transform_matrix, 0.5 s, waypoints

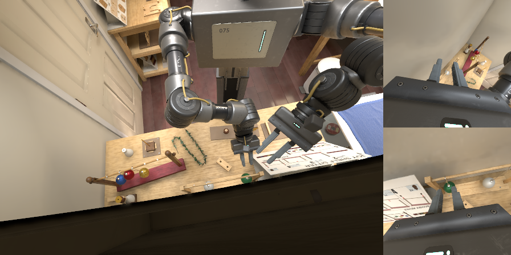R 530 59 273, 63 18 -76, 28 -96 0, 22. L 574 59 610, 58 -58 -58, -70 -71 0, 26. Base. Camera 700 -60 1104, -36 -16 -92, -9 99 -14
right matrix: 0.728 0.281 0.625 0.530 0.215 -0.960 0.181 0.059 0.651 0.003 -0.759 0.273; gripper: 0.022
left matrix: 0.410 -0.704 0.579 0.574 -0.405 -0.710 -0.576 0.059 0.817 0.002 -0.576 0.610; gripper: 0.026
base: 0.000 0.000 0.000

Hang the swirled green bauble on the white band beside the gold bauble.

right matrix: 0.720 0.258 0.644 0.563 0.191 -0.966 0.173 0.069 0.667 -0.002 -0.745 0.232
left matrix: 0.410 -0.705 0.579 0.574 -0.405 -0.710 -0.576 0.058 0.817 0.002 -0.577 0.610
